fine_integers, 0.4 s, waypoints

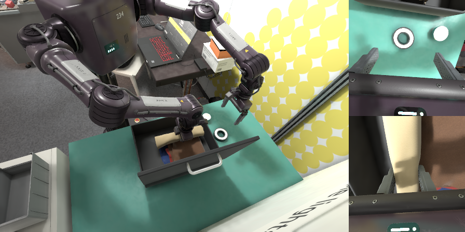R 484 -14 85, -16 12 -98, 78 -60 -20, 40. L 639 173 191, -5 -14 -99, -82 57 -4, 107. Base. Camera 655 -407 848, -28 50 -82, 83 56 6
48376,-1444,8547,-26517,-13083,1373,4029,63941,17297,19065,13998,-26862,1528,10663,0,0,0

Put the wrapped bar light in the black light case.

47438,-744,7152,-26731,-13167,1202,3031,63905,17245,19082,13879,-26932,1518,10663,-1,2,-1
